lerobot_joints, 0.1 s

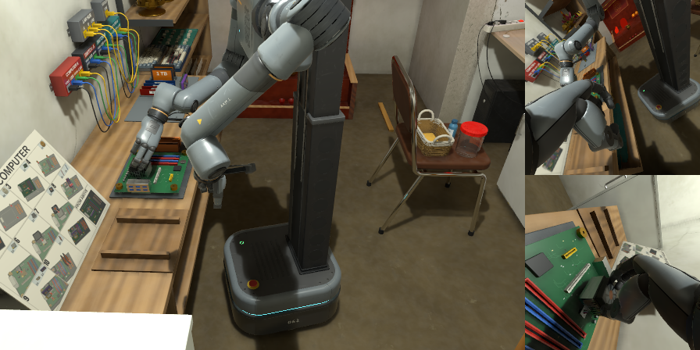R joints 4 15 -50 103 3 -43 -31, 483 52 82, 55 -5 -84, 21 97 8, 42, tips 16 17 123, 26 76 125, 6 73 124, -14 43 57. L joints 9 114 -49 122 147 -44 -110, 286 381 156, 0 0 -100, 1 100 0, 16, tips 17 -24 108, 26 -69 109, 6 -44 75, -13 -40 66. Torso joints 762. Base. Camera 366 1248 872, -18 -78 -60, -97 23 0
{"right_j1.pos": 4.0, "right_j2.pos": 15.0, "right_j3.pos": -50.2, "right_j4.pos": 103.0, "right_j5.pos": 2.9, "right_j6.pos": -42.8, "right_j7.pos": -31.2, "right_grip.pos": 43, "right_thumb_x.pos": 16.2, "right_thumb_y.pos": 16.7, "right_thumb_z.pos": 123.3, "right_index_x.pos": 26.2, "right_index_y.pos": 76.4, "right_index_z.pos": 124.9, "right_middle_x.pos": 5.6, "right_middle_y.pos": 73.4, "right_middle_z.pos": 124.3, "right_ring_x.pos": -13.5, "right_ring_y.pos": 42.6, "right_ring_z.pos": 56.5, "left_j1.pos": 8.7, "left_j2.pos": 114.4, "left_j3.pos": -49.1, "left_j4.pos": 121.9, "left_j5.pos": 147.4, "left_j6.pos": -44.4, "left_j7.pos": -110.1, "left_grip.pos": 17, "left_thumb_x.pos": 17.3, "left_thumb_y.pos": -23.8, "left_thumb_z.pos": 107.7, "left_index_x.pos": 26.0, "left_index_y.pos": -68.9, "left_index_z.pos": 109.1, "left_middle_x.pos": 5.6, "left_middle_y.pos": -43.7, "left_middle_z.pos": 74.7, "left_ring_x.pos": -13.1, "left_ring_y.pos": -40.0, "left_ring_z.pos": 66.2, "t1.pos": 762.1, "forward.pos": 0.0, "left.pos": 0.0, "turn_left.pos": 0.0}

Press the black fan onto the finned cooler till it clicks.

{"right_j1.pos": 4.7, "right_j2.pos": 15.5, "right_j3.pos": -50.4, "right_j4.pos": 103.9, "right_j5.pos": 3.8, "right_j6.pos": -44.3, "right_j7.pos": -31.4, "right_grip.pos": 28, "right_thumb_x.pos": 21.7, "right_thumb_y.pos": 61.9, "right_thumb_z.pos": 106.3, "right_index_x.pos": 24.2, "right_index_y.pos": 51.6, "right_index_z.pos": 118.7, "right_middle_x.pos": 5.6, "right_middle_y.pos": 52.0, "right_middle_z.pos": 116.1, "right_ring_x.pos": -13.3, "right_ring_y.pos": 41.8, "right_ring_z.pos": 56.9, "left_j1.pos": 8.8, "left_j2.pos": 114.7, "left_j3.pos": -49.2, "left_j4.pos": 122.1, "left_j5.pos": 147.6, "left_j6.pos": -44.4, "left_j7.pos": -110.2, "left_grip.pos": 17, "left_thumb_x.pos": 17.2, "left_thumb_y.pos": -23.9, "left_thumb_z.pos": 107.7, "left_index_x.pos": 25.6, "left_index_y.pos": -69.0, "left_index_z.pos": 109.1, "left_middle_x.pos": 5.6, "left_middle_y.pos": -43.7, "left_middle_z.pos": 74.3, "left_ring_x.pos": -13.2, "left_ring_y.pos": -40.0, "left_ring_z.pos": 66.3, "t1.pos": 762.0, "forward.pos": 0.0, "left.pos": 0.0, "turn_left.pos": 0.0}
